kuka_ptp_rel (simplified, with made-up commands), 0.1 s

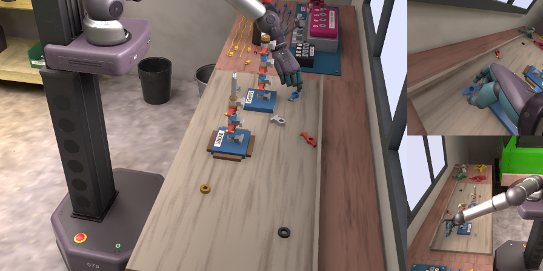R joints -61 78 -51 78 20 30 96, 641 211 69, 25 15 -96, 49 -87 -1, 23, tips 15 21 125, 15 73 125, 6 43 74, -10 41 66, -21 39 60. Torso joints 705. Base. Camera 662 -1207 864, -19 78 -59, 97 24 0

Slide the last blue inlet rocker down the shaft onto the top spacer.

PTP_REL {A1 0.69, A2 0.36, A3 0.48, A4 -0.02, A5 0.01, A6 -1.08, A7 -0.58}
GRIP(22.4)
